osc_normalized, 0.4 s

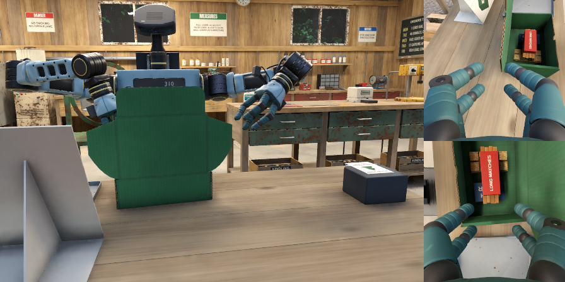R 476 -109 161, 9 35 -93, 100 1 10, 55, tips 19 -36 131, 19 35 131, -19 35 131, -19 -35 131. L 551 222 216, 24 -73 -64, -97 -23 -11, 29, tips 18 23 131, 19 -23 131, -19 -23 131, -19 23 131. Base. Camera 1383 -17 334, -97 17 -20, 17 99 -1

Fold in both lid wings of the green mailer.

[0.253, -0.388, 0.246, 0.399, -0.067, -0.039, 0.01, 0.000, 0.000, 0.000, 0.000, 0.000, 0.000, 0.000, 0.000, 0.000, 0.000, 0.000, 0.000, 0.000, -0.002, 0.000, 0.000, 0.000, 0.000, 0.47, 0.000, 0.000, 0.000, 0.000, 0.000, 0.000, 0.000, 0.000, 0.000, 0.000, 0.000, 0.000, 0.000, 0.000, 0.000]
